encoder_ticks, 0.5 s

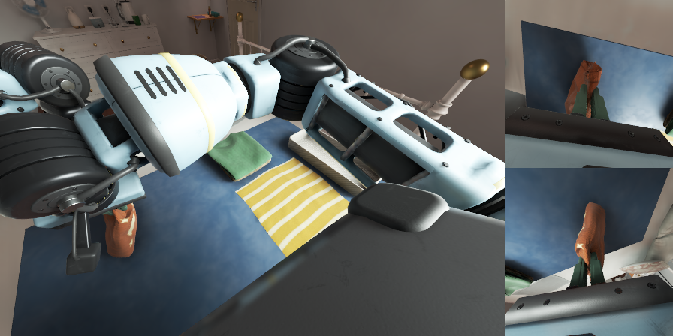R joints 132 4 -90 103 -108 81 -80, 478 102 935, 44 19 -88, -7 98 18, 7. L joints 142 16 -108 78 -76 90 63, 582 112 934, 3 18 -98, 9 -98 -18, 9. Torso joints 334. Base. Head -31 49. Camera 204 -41 1231, 56 -34 -75, -52 -85 0
3551,2093,1019,3221,820,2974,1135,7,3661,2233,818,2936,1188,3075,2765,9,334,0,0,2048,1690,2602

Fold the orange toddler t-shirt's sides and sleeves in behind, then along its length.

3614,2047,1043,3156,896,3055,1077,6,3687,2279,868,2945,1224,3073,2744,6,334,0,0,2048,1691,2601
